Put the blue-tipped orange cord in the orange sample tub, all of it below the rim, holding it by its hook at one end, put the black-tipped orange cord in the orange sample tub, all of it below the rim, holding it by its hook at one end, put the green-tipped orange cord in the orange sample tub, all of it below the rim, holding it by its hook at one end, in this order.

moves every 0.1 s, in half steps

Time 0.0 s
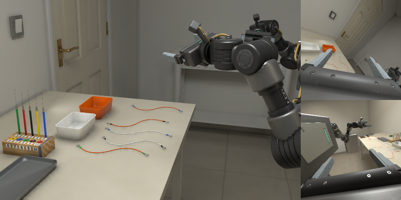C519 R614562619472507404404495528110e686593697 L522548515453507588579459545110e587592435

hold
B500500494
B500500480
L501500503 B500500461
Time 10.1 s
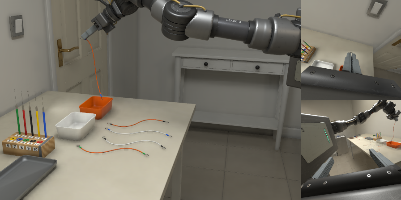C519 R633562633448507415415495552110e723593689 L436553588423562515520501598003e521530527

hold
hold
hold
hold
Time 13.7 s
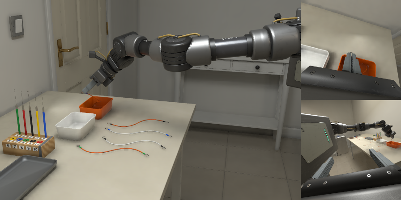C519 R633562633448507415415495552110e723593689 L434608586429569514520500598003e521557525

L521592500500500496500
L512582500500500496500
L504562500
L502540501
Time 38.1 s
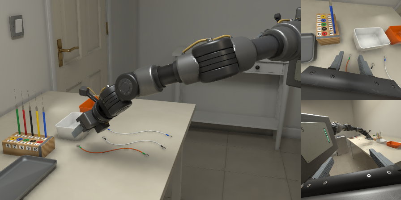C519 R633562633448507415415495552110e723593688 L443619513442567546561499579045e540548463

hold
L495510504499500502488
L492524509
L489542515
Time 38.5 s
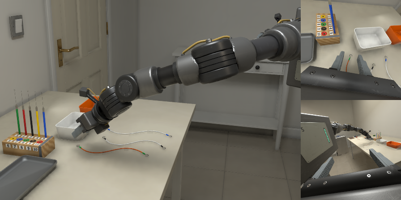C519 R633562633448507415415495552110e723593688 L443620513441567545561500579041e539549464

L488550514
L490550510
L495542504
L499530502
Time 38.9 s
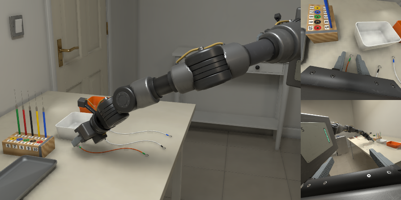C519 R633562633448507415415495552110e723593688 L440629515442567546561500579033e536554469

L500516500
L502508501
hold
hold
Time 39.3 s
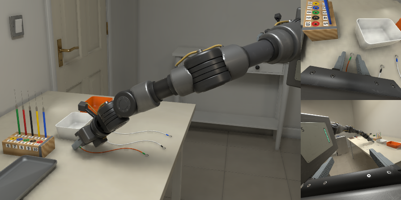C519 R633562633448507415415495552110e723593688 L441632515441567545561500579033e536556470

L500500500498500499468
hold
hold
hold
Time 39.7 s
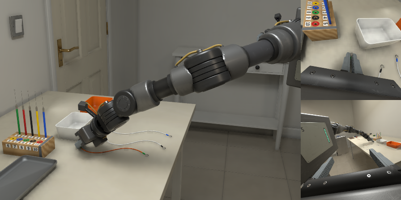C519 R633562633448507415415495552110e723593688 L441632515442567545561500579004e536556470

hold
hold
hold
hold
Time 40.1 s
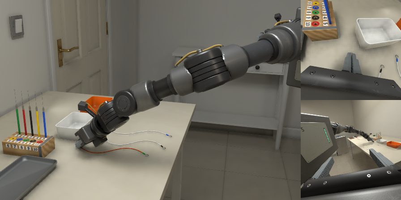C519 R633562633448507415415495552110e723593688 L441632515441568545561500579003e536556470

L501466498
L499430497
L497398496
L497390496500498500500
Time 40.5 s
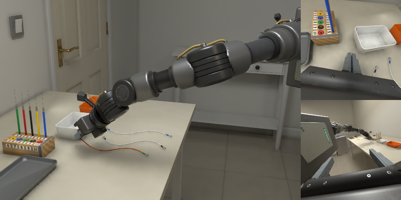C519 R633562633448507415415495552110e723593688 L440624515441568545561500579003e537550466

L496382495502494501500
L494378494502490501500
L494376494502490501500
L493378496501490503500
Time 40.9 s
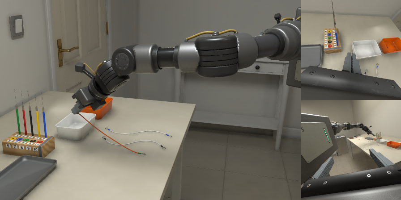C519 R633562633448507415415495552110e723593688 L439598514438567542557500582003e540543462

L493384501501490503500
L492394507500490500500
L490404513500490500500
L491416520500490500500
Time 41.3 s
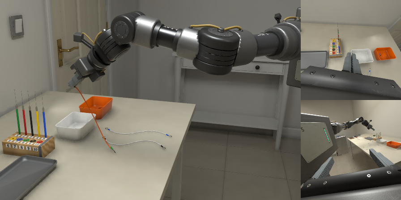C519 R633562633448507415415495552110e723593688 L438579514435566539552500586003e539541464

Re499500502 L485420531501488503500e473488540
L483418543501488503500
L478416556501490503500
L477420570500490500500
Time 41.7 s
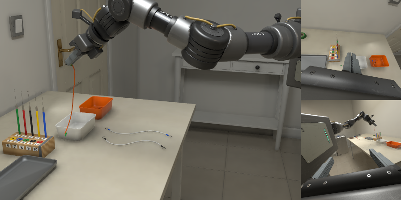C519 R633562632448507415415495552110e723593689 L435561522431564534545500589003e533538473

L483432580500490500500
L491440589501488503500
L504454596501488503500
L512464601501490503500
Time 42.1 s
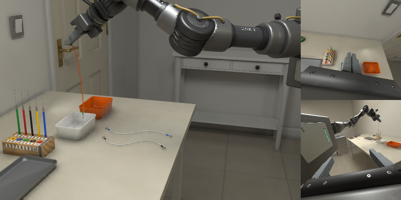C519 R633562633448507415415495552110e723593689 L433549539429564529538500593003e526533488

L516478606501490503500
L514488611501490503500
L506500611500490500500
L499508607500490500500
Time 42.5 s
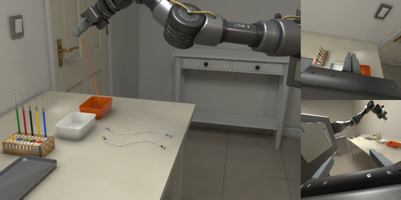C519 R633562633448507415415495552110e723593689 L435546559426563525532500595003e522531503

L493512602501488503500
L490516595501488503500
L495518582501490503500
L502518570501490503500
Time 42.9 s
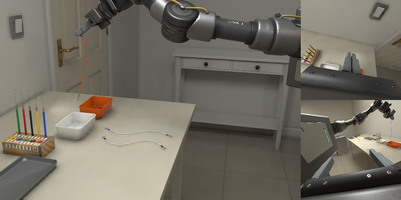C519 R633562633448507415415495552110e723593689 L433549578424562519525500597003e521530520

L514516553501492503500
L520514541502494501500
L518508521
hold
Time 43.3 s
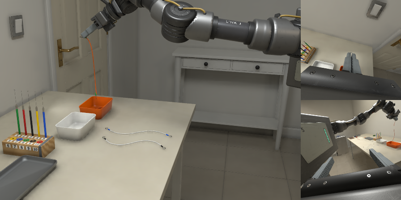C519 R633562633448507415415495552110e723593689 L436552587423561516520500598003e521531527

hold
hold
hold
hold
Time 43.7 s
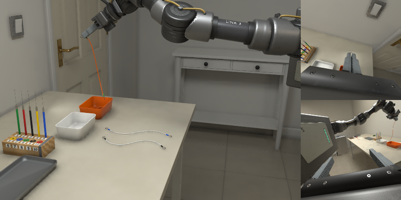C519 R633562633448507415415495552110e723593689 L436552587423561516520500598003e521531527

hold
hold
L500500500
hold
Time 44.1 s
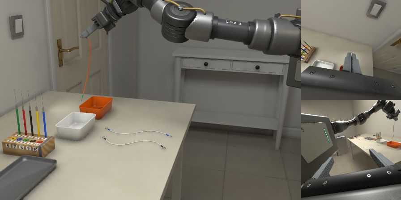C519 R633562633448507415415495552110e723593689 L436552587423561516520500598003e521531527

hold
hold
hold
hold
